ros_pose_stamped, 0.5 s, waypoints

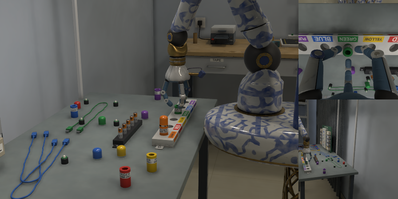R 355 -118 66, -1 -1 -100, 49 87 -1, 38, tips 0 -27 147, 23 14 146, -23 14 146. Base. Camera 61 1266 489, 27 -92 -28, -96 -28 -2
pose: {position: {x: 0.3549, y: -0.1181, z: 0.0657}, orientation: {x: -0.256, y: -0.967, z: 0.006, w: 0.002}}
gripper: {position: 0.0384}
thumb: {thumb_x: 0.0000, thumb_y: -0.0273, thumb_z: 0.1466}
index: {index_x: 0.0234, index_y: 0.0138, index_z: 0.1464}
middle: {middle_x: -0.0233, middle_y: 0.0138, middle_z: 0.1464}
base: {forward: 0.0000, left: 0.0000, turn_left: 0.000}

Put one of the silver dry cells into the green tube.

pose: {position: {x: 0.4130, y: -0.0391, z: 0.0976}, orientation: {x: -0.256, y: -0.967, z: 0.006, w: 0.003}}
gripper: {position: 0.0405}
thumb: {thumb_x: 0.0000, thumb_y: -0.0275, thumb_z: 0.1467}
index: {index_x: 0.0247, index_y: 0.0139, index_z: 0.1467}
middle: {middle_x: -0.0246, middle_y: 0.0139, middle_z: 0.1467}
base: {forward: -0.0001, left: 0.0001, turn_left: 0.000}
